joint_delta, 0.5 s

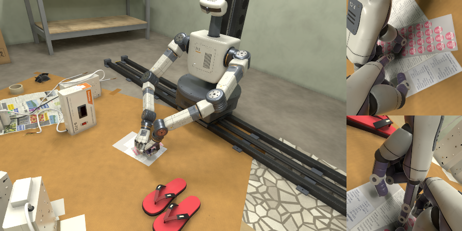R joints 43 15 -72 65 18 -29 38, 633 7 11, 19 11 -97, 84 49 22, 28, tips 16 17 107, 16 76 108, 7 43 74, -10 40 66, -21 39 60. L joints 68 13 -102 48 94 -53 -41, 608 96 27, -10 39 -92, -24 88 40, 0, tips 33 -78 95, 27 -143 98, 5 -40 64, -10 -38 59, -22 -38 55. Torso joints 17. Base. Camera 1329 776 962, -65 -53 -55, -67 74 7

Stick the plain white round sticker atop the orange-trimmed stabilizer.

R456503549509405551532499t500501500i500500500m500500500r500500499l501500499 L498491492488495492503500t500500499i501504503m500501500r500500500l500500500 B500500500
